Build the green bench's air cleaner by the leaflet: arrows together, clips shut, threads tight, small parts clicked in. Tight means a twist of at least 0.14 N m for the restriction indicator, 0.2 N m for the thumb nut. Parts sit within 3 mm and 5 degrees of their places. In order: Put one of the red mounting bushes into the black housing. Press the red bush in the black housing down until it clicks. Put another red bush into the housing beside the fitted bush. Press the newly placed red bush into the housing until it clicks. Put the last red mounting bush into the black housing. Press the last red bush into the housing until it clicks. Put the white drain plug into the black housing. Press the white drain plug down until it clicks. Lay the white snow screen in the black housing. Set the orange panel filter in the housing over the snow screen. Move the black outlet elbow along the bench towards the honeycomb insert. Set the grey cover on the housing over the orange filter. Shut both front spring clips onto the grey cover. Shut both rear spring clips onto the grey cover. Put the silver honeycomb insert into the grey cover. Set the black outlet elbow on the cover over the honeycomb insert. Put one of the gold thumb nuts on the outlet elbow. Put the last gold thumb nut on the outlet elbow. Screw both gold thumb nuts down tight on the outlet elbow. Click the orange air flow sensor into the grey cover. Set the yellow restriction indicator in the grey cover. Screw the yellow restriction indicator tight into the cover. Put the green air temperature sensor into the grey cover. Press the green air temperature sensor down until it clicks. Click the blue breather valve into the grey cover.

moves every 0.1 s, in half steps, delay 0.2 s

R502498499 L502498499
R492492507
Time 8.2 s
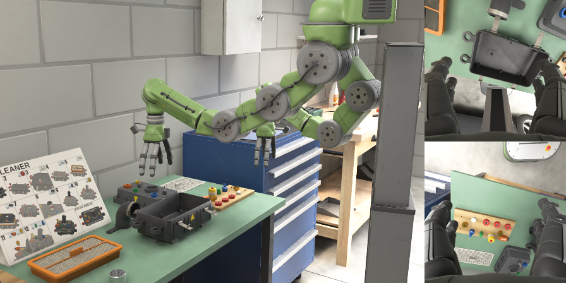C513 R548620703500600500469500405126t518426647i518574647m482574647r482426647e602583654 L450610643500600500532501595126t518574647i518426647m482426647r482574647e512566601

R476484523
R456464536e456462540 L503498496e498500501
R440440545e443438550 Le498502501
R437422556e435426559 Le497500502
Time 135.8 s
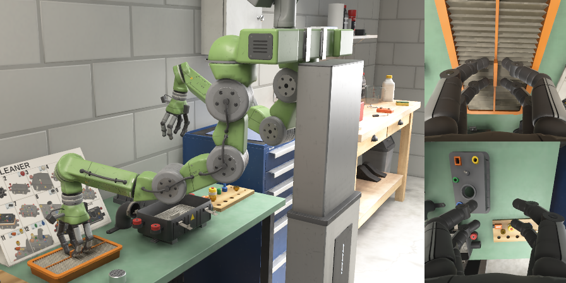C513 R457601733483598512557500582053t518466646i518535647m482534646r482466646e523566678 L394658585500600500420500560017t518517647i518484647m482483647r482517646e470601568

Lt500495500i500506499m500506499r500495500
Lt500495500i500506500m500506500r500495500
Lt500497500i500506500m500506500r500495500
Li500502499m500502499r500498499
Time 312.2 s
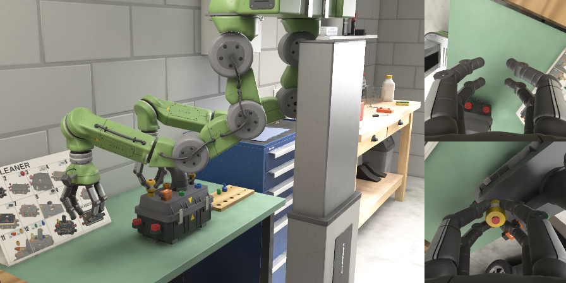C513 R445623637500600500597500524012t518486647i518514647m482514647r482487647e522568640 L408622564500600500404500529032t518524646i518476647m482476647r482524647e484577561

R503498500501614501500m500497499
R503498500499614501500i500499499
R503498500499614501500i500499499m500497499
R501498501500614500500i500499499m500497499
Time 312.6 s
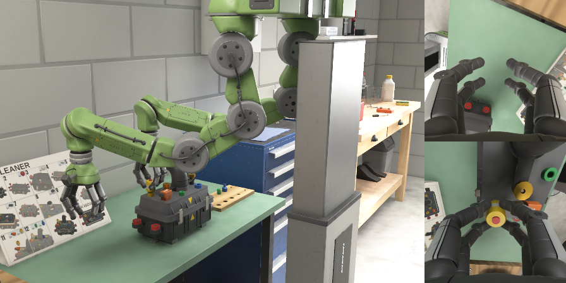C513 R445623637500600501584500445011t519487647i518514647m482514648r482487647e522571640 L408622564500600500404500529032t518524646i518476647m482476647r482524647e484577561

R503498500500590500500
R503498500500546500500i500498499r500501500
R501498501500514500500
Rt499501500i500498500
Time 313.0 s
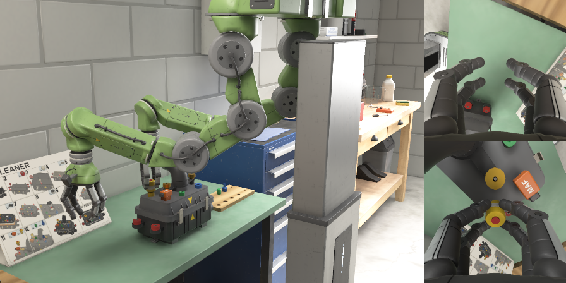C513 R445624637500600500523500403010t519487647i518513647m482513647r482487647e521574640 L408622564500600500404500529032t518524646i518476647m482476647r482524647e484577561

Rm500497499
Rt499495500i500504500m500503499r500495500
Rt500491499i500507499m500506498r500492500
Rt500491499i500508499m500507498r500491500
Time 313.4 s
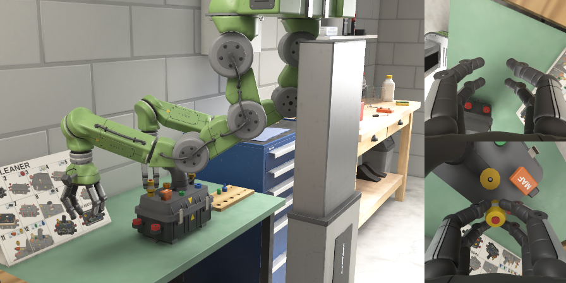C513 R445623637500600500517500401010t518487647i518513647m482513647r482487647e521574640 L408622564500600500404500529032t518524646i518476647m482476647r482524647e484577561

R503498500t500496500i500506500m500505500r500496500
Rt501500500i500502500
Rt500502500m500501501
Ri500499500
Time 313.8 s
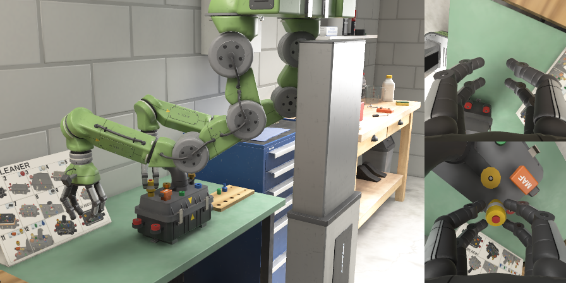C513 R445623637500600500517500401027t518479646i518521646m482520646r482479647e521574640 L408622564500600500404500529032t518524646i518476647m482476647r482524647e484577561

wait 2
R493496504
R483494503
R483494483
R493496465
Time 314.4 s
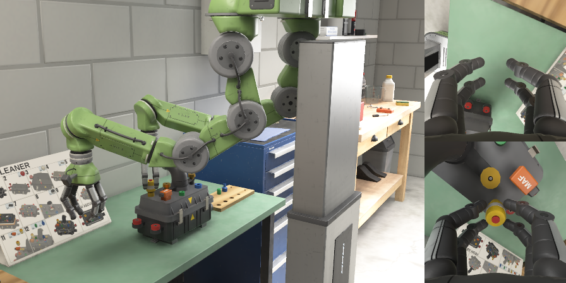C513 R444623637500600500517500401024t518480646i518520646m482520646r482479647e520574640 L408622564500600500404500529032t518524646i518476647m482476647r482524647e484577561

R522498469i500498500
R549498487
R554500517t500509498
R536500544t500505498i500496499m500497499r500506498
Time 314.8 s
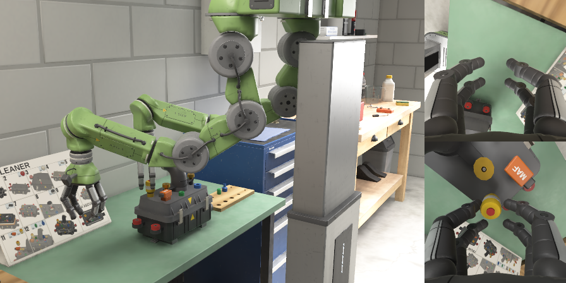C513 R443622634500600501517501401032t518473648i518521646m482520646r482479647e519573638 L408622564500600500404500529032t518524646i518476647m482476647r482524647e484577561

R505502552t500509496i500484494m500484494r500523492
R471500544t500499501i500501500m500498500r500504499
R449500517
R446502489m500489499r500493502
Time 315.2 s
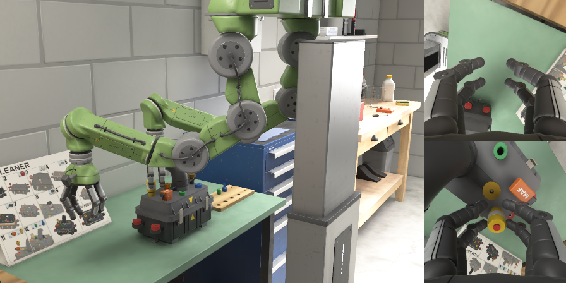C513 R449622639500600500518500402017t518483645i518515645m482525647r482482646e525575641 L409622564500600500404500529032t518524646i518476647m482476647r482524647e484577561

R469500461m500488498
R484496448i500506503m500489498
R511500457i500505503m500495499
R544504481i500501501m500501500
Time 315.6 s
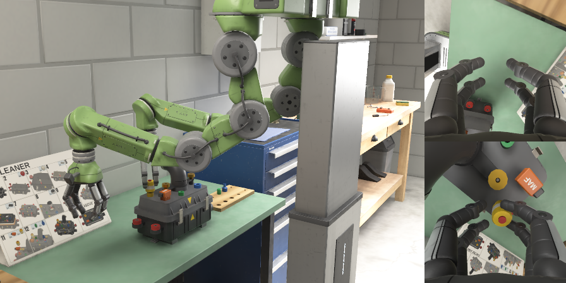C513 R444622638501600500518499402022t518480647i518518645m482521647r482481646e517572640 L410621565499600500404500529032t518524646i518476647m482476647r482524647e484577561

R551502514t500506499i500499500m500503501
R541498544t500506498i500498499
R512500554m500502500
R473498544t500500499r500503500
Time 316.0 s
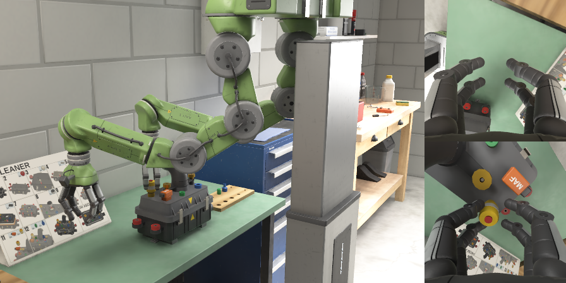C513 R447622634500600501518501402027t518479647i518522647m482518646r482477647e524575639 L407623564501600500404501529032t518524646i518476647m482476647r482524647e483577561

R448500516t500499500
R445502485m500486497
R470500459m500486497
R495500451i500492499m500495499
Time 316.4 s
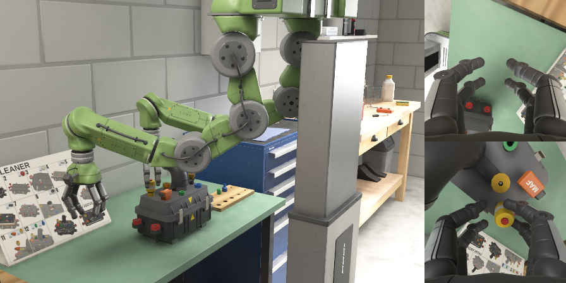C513 R445622641500600500517500402024t518481646i518521647m482529648r482480647e520574641 L409622564500600500404500529032t518524646i518476647m482476647r482524647e484577561

R534502463i500492499m500500501
R559500485t500503500m500502501
R560500517t500508499i500499500m500502501
R536496544t500507499i500501500
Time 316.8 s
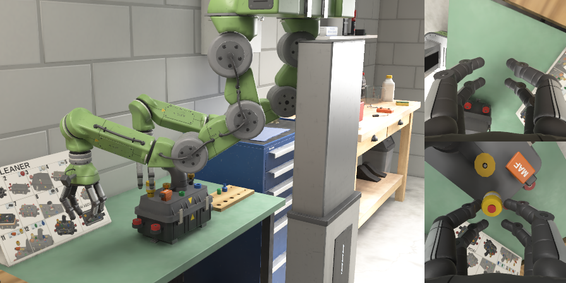C513 R442622634500600501517501402031t518473648i518520647m482518646r482480647e519573638 L408623564500600500404501529032t518524646i518476647m482476647r482524647e483577561

R503500551t500502500m500501500r500506498
R469500543t500499500r500505498
R448502516m500492498r500501499
R446502486m500486497
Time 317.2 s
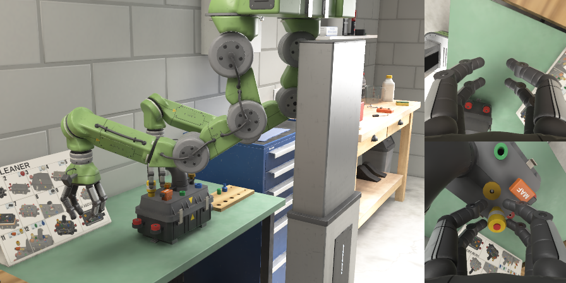C513 R449622639500600500517500402022t519482647i518519647m482527648r482479647e525576641 L409622564500600500404500529032t518524646i518476647m482476647r482524647e484577561

R470498459m500487497
R494500452m500494499
R532502464i500492498m500501500
R556498486i500496499m500503501
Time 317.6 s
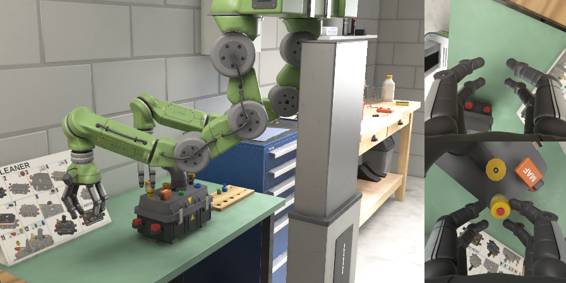C513 R441622637501600500517500402031t519480647i518526648m482519646r482480646e516572640 L409622564500600500404500529032t518524646i518476647m482476647r482524647e484577561

R560500517t500508498i500499500e550512510 Le500502500
R538498544t500507498
R506500551t500502499
R468500544t500499500r500505499
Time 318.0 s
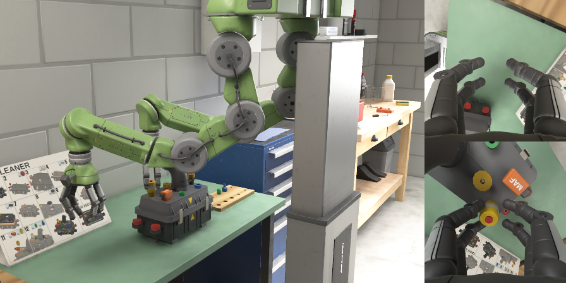C513 R448622635499600501518501402024t519479647i518519646m482519646r482475647e524575639 L408622564500600500404500529032t518524646i518476647m482476647r482524647e484577561

R445500516m500493499r500502500
R443502486m500486497
R470498459m500485497r500499501
R493500451m500493498r500499500
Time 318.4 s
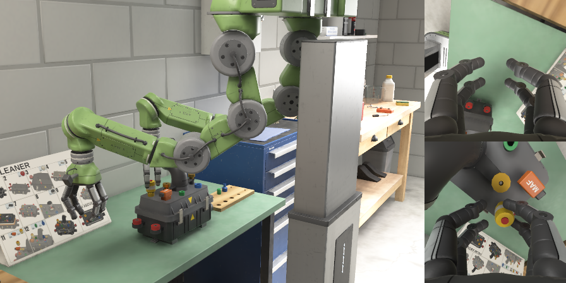C513 R445623641501600500517499402024t519480646i518520647m482530648r482481646e520573641 L409622564500600500404500529032t518524646i518476647m482476647r482524647e484577561

R531502463i500492498m500499500
R556498486t500503500i500496499m500503501
R560500517t500508499i500499500
R537496542t500506499i500501500
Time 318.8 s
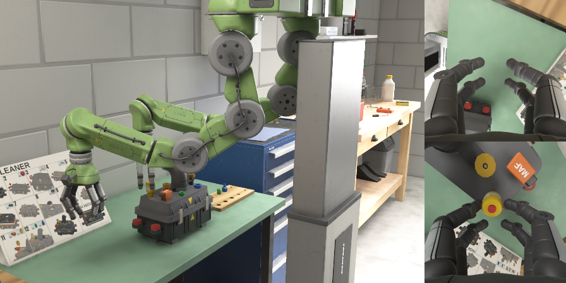C513 R442623634500600501517501402031t519473648i518520647m482517646r482480646e519573638 L408622565500600500404500529032t518524646i518476647m482476647r482524647e483577561

R503500551t500501500r500506499
R468498544r500505499
R448500516t500499500m500493498r500502500
R446502486m500486497
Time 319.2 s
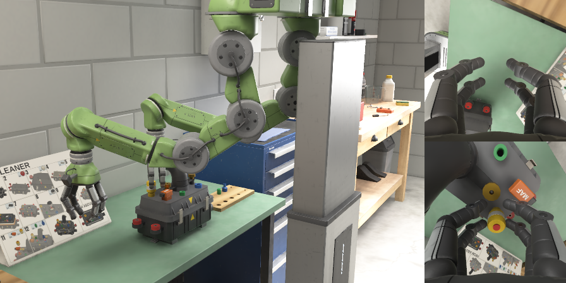C513 R449622639500600500518500402023t519481647i518520646m482526648r482479647e525575641 L409622564500600500404500529032t518524646i518476647m482476647r482524647e484577561

R470500459m500486497
R493500451i500493500m500494499
R529500462i500492499m500500501
R556498483m500503501
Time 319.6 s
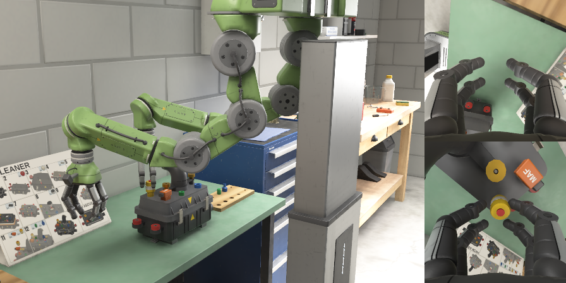C513 R442622637501600500518500402030t519480647i518526647m482519646r482480647e517572640 L409622564500600500404500529032t518524646i518476647m482476647r482524647e484577561

R558500515t500508499i500499500
R538496544t500507498i500501500
R509502554
R475498543t499500500
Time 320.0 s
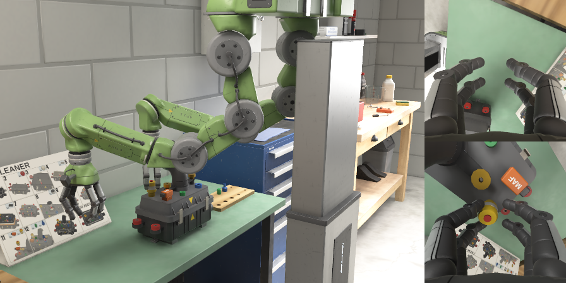C513 R447622634499600500518501402025t519478647i518519647m482519647r482477648e524575639 L408622564500600500404500529032t518524646i518476647m482476647r482524647e484577561

R463500514m500493498
R470502485t500498501m500486497
R490500476m500485496
R506496483m500489497
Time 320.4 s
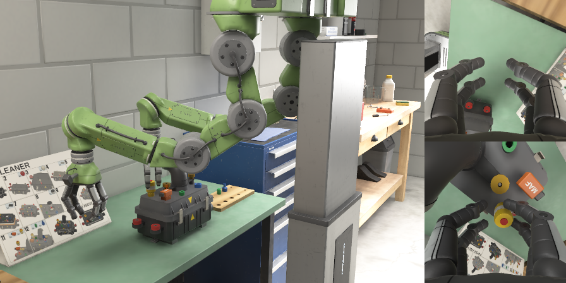C513 R445622641500600500518500402023t518481646i518520647m482531649r482480647e521574641 L409622564500600500404500529032t518524646i518476647m482476647r482524647e484577561

R510496490
Rm500495499
hold
Rm500499500
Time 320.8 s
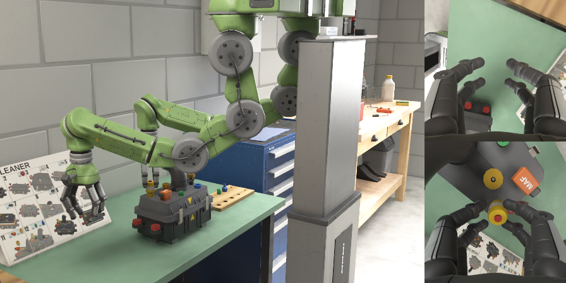C513 R445623637500600500517500402024t518480647i518520646m482517645r482480647e521574640 L408622564500600500404500529032t518524646i518476647m482476647r482524647e484577561

Rm500500501
Rm500501501
R503498500500496500500t500506500i500495500m500501501r500505500
R501500499500492500500m500502500
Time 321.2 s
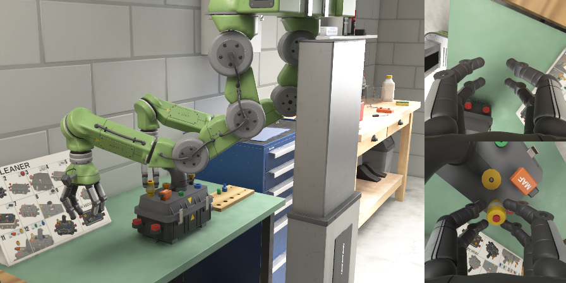C513 R445623637500600500517500401024t518480647i518520646m482516646r482480647e521574640 L408622564500600500404500529032t518524646i518476647m482476647r482524647e484577561

R501500499500500500500t500506500i500495500r500505500
R503500500500518500500t500501500i500499500m500499500r500501500
R503498500500544500500t500505498i500493497m500491498r500507497
R503498500500572500500t500510496i500486494m500483495r500515494
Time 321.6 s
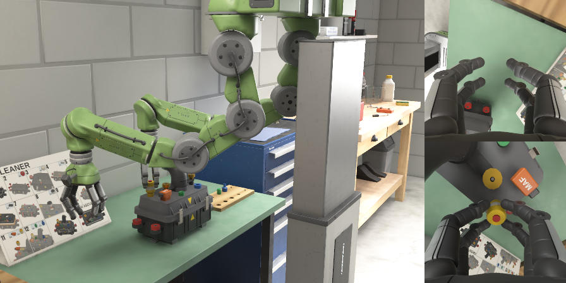C513 R445623637500600500519500402014t518486647i518516647m482518646r482485647e521574640 L408622564500600500404500529032t518524646i518476647m482476647r482524647e484577561

R503498500501590501500t500516493i500478490m500477490r500522490
R501498501500598503500t500514493i500480490m500478489r500521490
R503496503499600501500t500512495i500484493m500481492r500517492
R503496503500600500500t499509496i500485494r500516493
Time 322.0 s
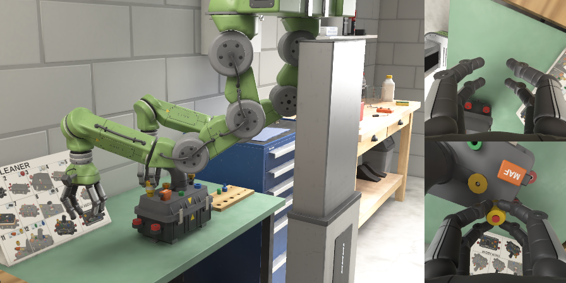C513 R445623637500600500474501403003t519491645i518510644m482512645r482490645e521575640 L408622564500600500404500529032t518524646i518476647m482476647r482524647e484577561

R503496503499618499500t499507497i500489495m500486494r500513494
R503496503496650499500t499505498i500493497m500490496r500511496
R503496503496668499500t499503499i500497499m500493498r500508497
R500500500500500500500t499502499i500499500m500496499r500506498 B500500500
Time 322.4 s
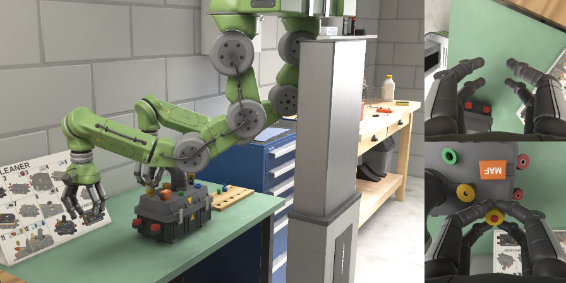C513 R445623636498600502446500416000t520492645i518507644m482510645r482489645e521577639 L409622564500600500404500529032t518524646i518476647m482476647r482524647e484577561

R500500500
hold
Rt499505498
hold
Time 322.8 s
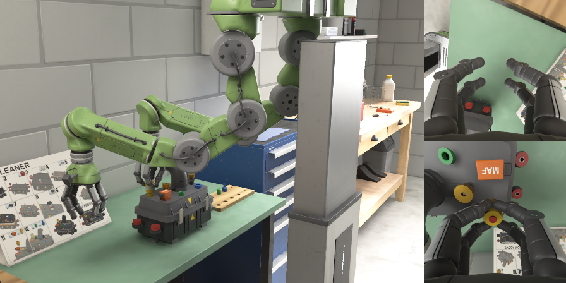C513 R445623636495600504450501413000t520489646i518505644m482509645r482487646e523577639 L409622564500600500404500529032t518524646i518476647m482476647r482524647e484577561

Rt499502500i500500501m500498499r500507498
Rt499501500i500502501m500499499r500505499
Rt499501500i500503501m500499500r500504499
Rm500499500r500503499
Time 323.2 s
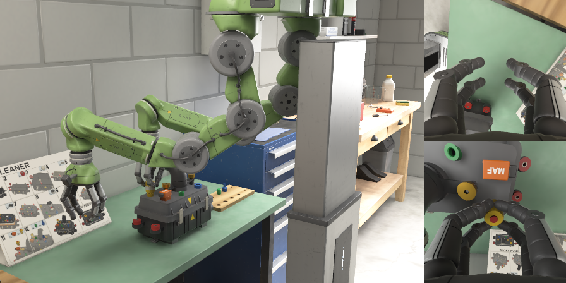C513 R445623636498600502451500413000t520491645i518507644m482510646r482488646e521577639 L408622564500600500404500529032t518524646i518476647m482476647r482524647e484577561

Rt499500500i500504501m500499500
Rm500499500r500502500
R499500501500512500500
R499500501500522500500i500505502
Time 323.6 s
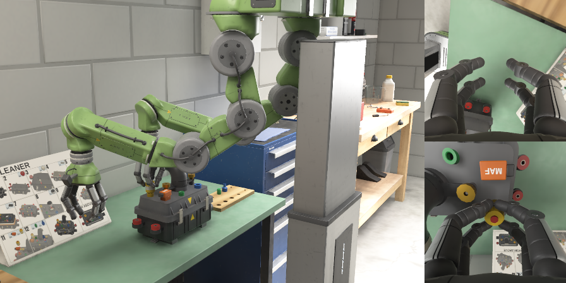C513 R445623636498600501447500415000t519490646i518507644m482512646r482487646e521577639 L409622564500600500404500529032t518524646i518476647m482476647r482524647e484577561

R499500501500520500500m500499500
Rr500501500
Ri500506502
hold
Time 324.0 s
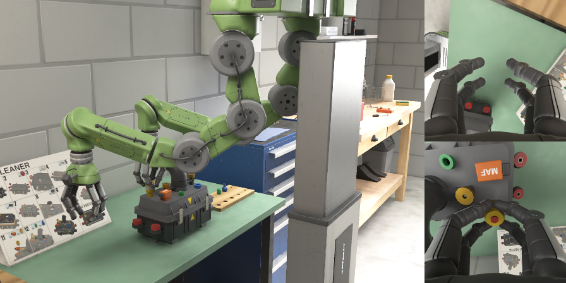C513 R445623636499600502438501421001t519489646i518506644m482513647r482488646e521577639 L409622564500600500404500529032t518524646i518476647m482476647r482524647e484577561

Rt500501500
Ri500503501m500499500
Rt500499500i500501500m500501500r500499500
hold
Rt500498500i500503500m500502500r500498500
Rt500497500i500504500m500503500r500497500
Rt500496500i500507501m500505500r500495500
Rt500491500i500515503m500507500r500490501
Rt500493500i500519503m500505500r500491500
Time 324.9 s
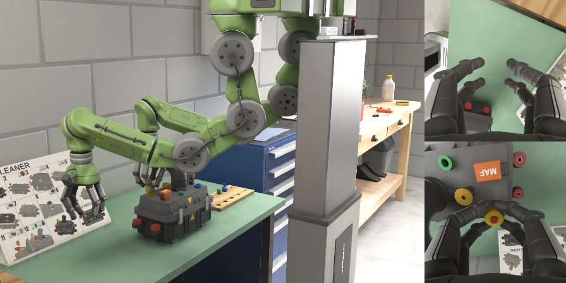C513 R445623636499600501438501422003t519486646i518505643m482516647r482486646e521577639 L409622564500600500404500529032t518524646i518476647m482476647r482524647e484577561

Ri500518502r500494500
Ri500506501r500499500
Ri500499500r500502500
R504498499i500496500
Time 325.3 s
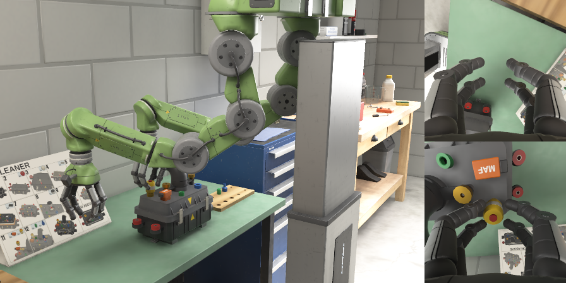C513 R444623636499600502437501422030t519479646i518524646m482521647r482477646e520577639 L408622564500600500404500529032t518524646i518476647m482476647r482524647e484577561

hold
hold
hold
hold
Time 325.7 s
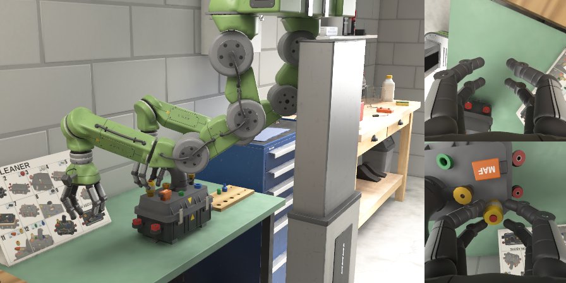C513 R444623636499600502437500422027t519479646i518521646m482521647r482479646e520577639 L408622564500600500404500529032t518524646i518476647m482476647r482524647e484577561

R504476501
R500454506
R477456534500504503500
R455474568500508500500
R451490603500512500500
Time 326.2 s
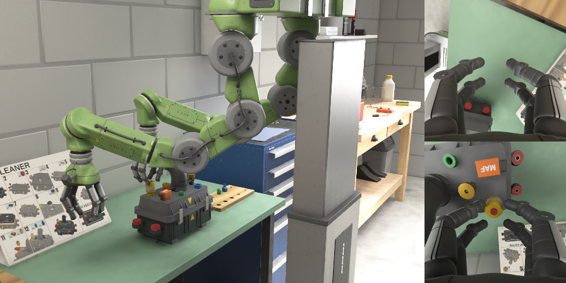C513 R444617637498600502437500422027t519479646i518521646m482521647r482479646e520575639 L408622564500600500404500529032t518524646i518476647m482476647r482524647e484577561

R464502625500516500500
R489516633500518500500
R513524634499520501500
R533532631500522503500
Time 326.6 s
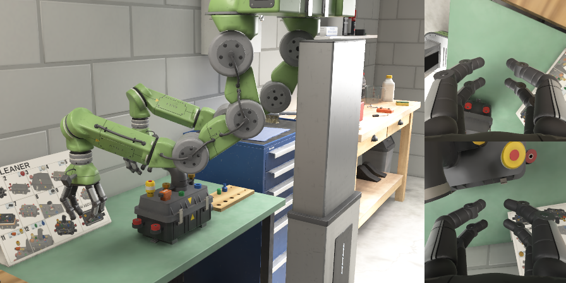C513 R434617659499600501430501429027t519479646i518521646m482521647r482479646e511570647 L408622564500600500404500529032t518524646i518476647m482476647r482524647e484577561

R546536624501522501500
R558542617500522500500
R565544613500524500500
R574546607500524500500
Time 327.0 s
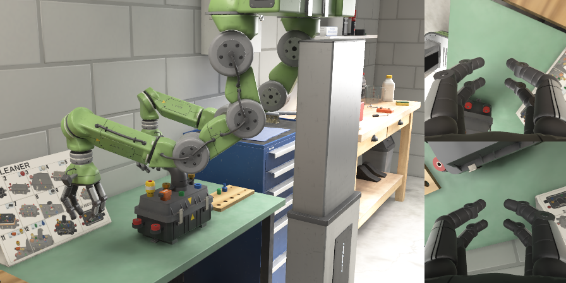C513 R441624686499600501420500440027t519479646i518521646m482521647r482479646e513571658 L409622564500600500404500529032t518524646i518476647m482476647r482524647e484577561

R580546602500524500500
R589548594500524500500
R595546589503524500500
R604546580501522499500
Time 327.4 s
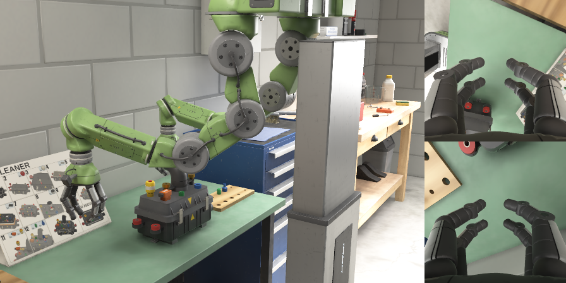C513 R456634708499600500411499455027t519479646i518521646m482521647r482479646e521576667 L408622564500600500404500529032t518524646i518476647m482476647r482524647e484577561

R608544573500522500500
R615542563500520500500
R619542553501518499500
R615534541501514499500
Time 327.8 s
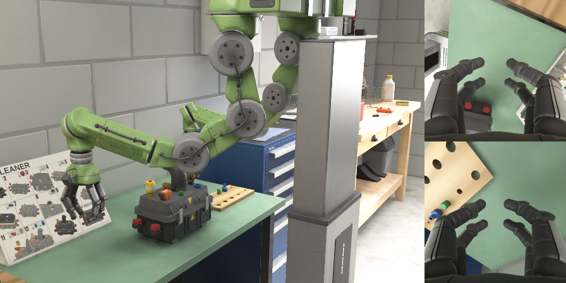C513 R477643725499600499405499470027t519479646i518521646m482521647r482479646e532581671 L409622564500600500404500529032t518524646i518476647m482476647r482524647e484577561

R605528525500512500500
R581518512501508499500
R557512505501504499500
R528504503501502499500
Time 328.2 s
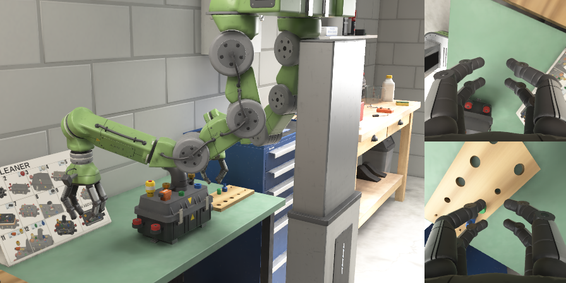C513 R500650732499600499402499480027t519479646i518521646m482521647r482479646e544586670 L409622564500600500404500529032t518524646i518476647m482476647r482524647e484577561

hold
hold
hold
hold
